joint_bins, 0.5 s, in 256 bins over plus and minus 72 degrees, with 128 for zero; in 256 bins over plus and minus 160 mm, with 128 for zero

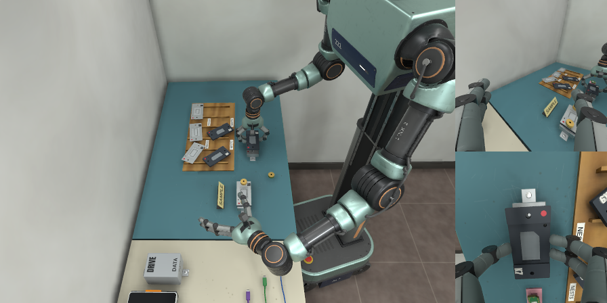R joints -14 2 95 4 -80 18, 329 -245 38, 0 2 -100, 95 -31 0, 53, tips 0 -36 134, 12 34 134, -12 34 134. L joints 18 15 54 98 -75 -15, 573 163 225, 37 -91 -18, -93 -38 0, 126, tips 0 75 145, 12 -74 147, -12 -74 147. Torso joints 923. Base. Camera 679 687 1095, -16 -64 -75, -96 29 -4

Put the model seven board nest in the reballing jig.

128 128 127 128 129 128 77 128 128 128 128 128 128 128 128 128 128 128 128 128 128 128 255 128 128 128 128 128 128 128 128 128 128 128 128 128
